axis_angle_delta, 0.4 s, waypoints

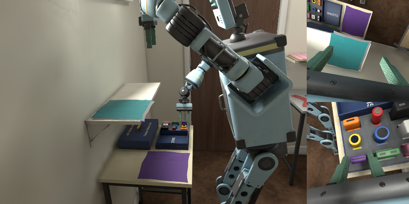R 308 -356 56, 0 58 -81, 100 0 0, 40. L 412 117 649, 0 0 -100, -2 100 0, 106. Base. Camera 229 1091 751, 18 -92 -35, -98 -17 -8

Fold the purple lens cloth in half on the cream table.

right position: 0.2 0.9 4.2; rotation: -0.11 0.34 -0.93 0.8
left position: -2.3 1.6 -4.5; rotation: 0.02 0.06 1.00 8.8; gripper: 9.6
